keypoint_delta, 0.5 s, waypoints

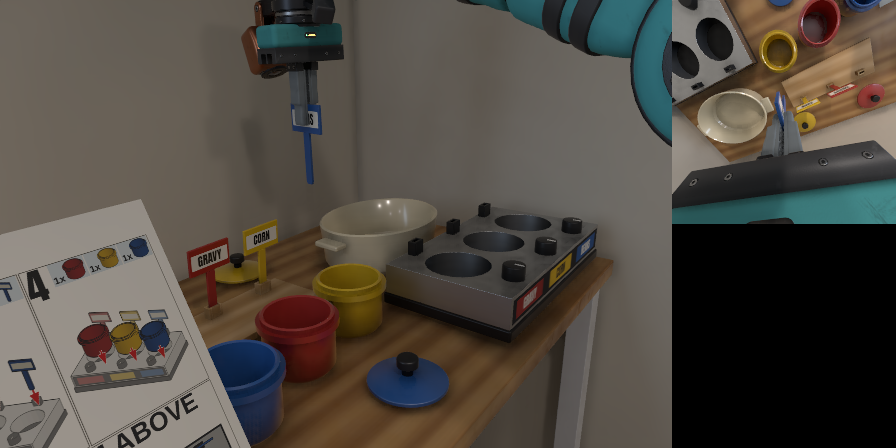R -46 88 755, 1 100 0, -79 1 -61, 3. Camera 380, -1 31 95, 100 4 0

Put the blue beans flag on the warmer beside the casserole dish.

R624495574483501509513501500
